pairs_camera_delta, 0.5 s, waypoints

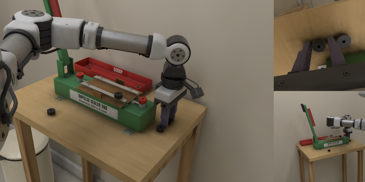R 94 87 813, -5 87 49, -58 38 -72, 32. Base. Camera 487, 5 -87 -49

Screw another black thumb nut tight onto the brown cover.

position x=+0 y=-7 z=-4 rotation rx=+0.0 ry=-0.2 rz=-0.1 grip=-32 | base forward=+0 left=+0 turn_left=+0.0
